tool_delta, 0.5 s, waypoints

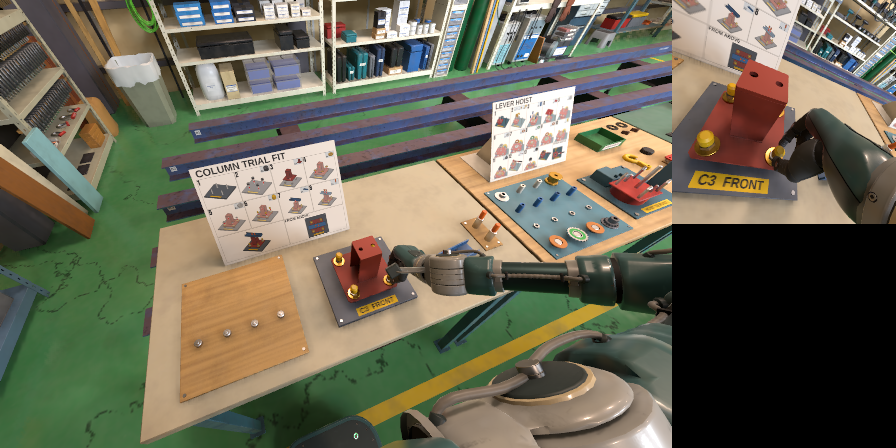R 151 620 354, -20 98 1, -9 -3 100, 9, tips 16 30 124, 16 62 126, 7 45 64, -10 43 56, -22 42 51. Base. Head -20 49. Camera 1557, 0 76 65, 100 0 0

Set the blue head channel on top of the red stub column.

R499500501500500500511t500493500i499509499m500498507r500498505l501498505 B500500500
